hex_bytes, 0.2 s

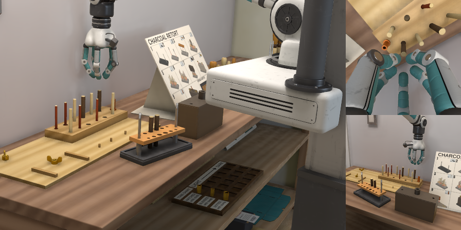R -209 422 1805, 0 100 0, -91 0 41, 24, tips 0 -20 147, 19 -6 147, 12 16 147, -11 16 147, -19 -6 146. Base. Camera 580, 2 29 96, 100 -6 0

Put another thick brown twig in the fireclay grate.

802804821800800800D93800800800800800800800800800800800800800800800800800800
